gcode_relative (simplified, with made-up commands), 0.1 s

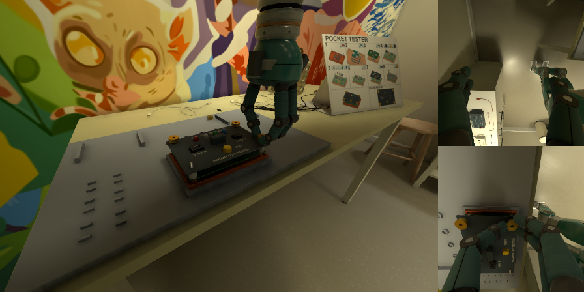R 358 -254 75, -3 1 -100, -100 -8 3, 8, tips 0 -14 145, 12 12 146, -12 12 146. L 338 506 386, 0 0 -100, 0 -100 0, 126, tips 0 75 145, 12 -74 147, -12 -74 147. Base. Head -31 31. Camera 174 -46 206, 73 -44 -51, -52 -86 0

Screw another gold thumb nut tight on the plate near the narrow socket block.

T1 G91 G1 X-0.3 Y-0.2 Z-0.4 A0.0 B0.0 C-12.7 S0.0
